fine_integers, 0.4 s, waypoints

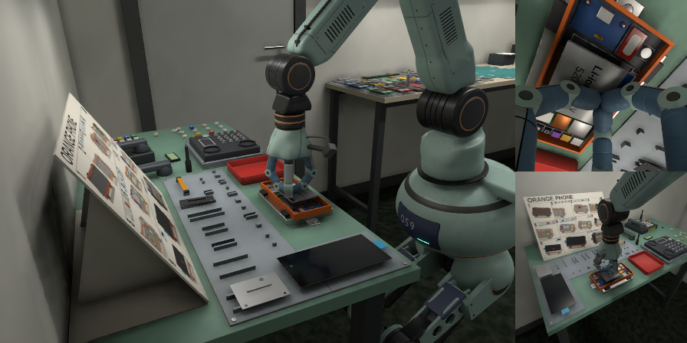R 410 12 35, 1 0 -100, 100 1 1, 1, tips 0 -10 132, 7 5 132, -6 5 131. Base. Camera 739 673 394, -34 -86 -38, -92 38 -4
41000,1215,3499,22094,22256,76,98,0,-988,13225,654,494,13179,-550,494,13145,0,0,0

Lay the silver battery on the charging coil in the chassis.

41096,1277,2795,22012,22079,104,0,0,-307,12798,9,-15,12605,104,-107,12592,3,-20,-1
